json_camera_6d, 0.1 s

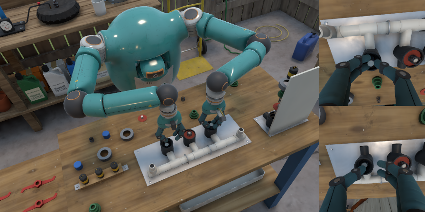R 45 122 961, 9 68 73, 93 -33 19, 25, tips 0 -22 146, 12 20 147, -12 20 146. L 211 75 1003, 7 67 74, -97 23 -12, 7, tips 0 13 144, 12 -11 146, -12 -12 146. Base. Camera 1725, -9 -67 -73
{"right": {"position": [0.045, 0.122, 0.961], "rotation": [-0.365, -0.660, 0.657, 0.927, -0.325, 0.188], "gripper": 0.025, "thumb": [0.000, -0.022, 0.146], "index": [0.012, 0.020, 0.147], "middle": [-0.012, 0.020, 0.146]}, "left": {"position": [0.211, 0.075, 1.003], "rotation": [0.250, 0.706, -0.663, -0.966, 0.229, -0.121], "gripper": 0.007, "thumb": [0.000, 0.013, 0.144], "index": [0.012, -0.011, 0.146], "middle": [-0.012, -0.012, 0.146]}, "base": [0.000, 0.000, 0.000]}

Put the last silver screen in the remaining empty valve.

{"right": {"position": [0.041, 0.093, 0.975], "rotation": [-0.365, -0.660, 0.656, 0.927, -0.326, 0.188], "gripper": 0.024, "thumb": [0.000, -0.021, 0.146], "index": [0.012, 0.020, 0.147], "middle": [-0.012, 0.020, 0.146]}, "left": {"position": [0.212, 0.074, 1.000], "rotation": [0.251, 0.706, -0.662, -0.966, 0.231, -0.120], "gripper": 0.023, "thumb": [0.000, 0.023, 0.145], "index": [0.012, -0.021, 0.147], "middle": [-0.012, -0.021, 0.147]}, "base": [0.000, 0.000, 0.000]}
